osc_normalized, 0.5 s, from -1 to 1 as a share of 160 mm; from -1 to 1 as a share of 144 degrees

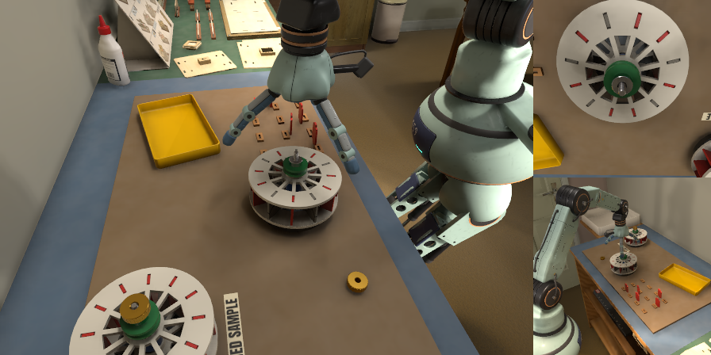R 413 336 159, 0 -1 -100, 32 95 -1, 142, tips 0 -107 129, 96 55 129, -94 55 129. Base. Camera 444 801 487, 3 -75 -66, -100 -4 0

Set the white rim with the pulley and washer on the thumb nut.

[0.000, 0.008, -0.203, 0.000, 0.000, 0.000, -1.00, 0.000, 0.047, 0.041, -0.053, -0.029, 0.039, 0.053, -0.030, 0.036, 0.000, 0.000, 0.000]
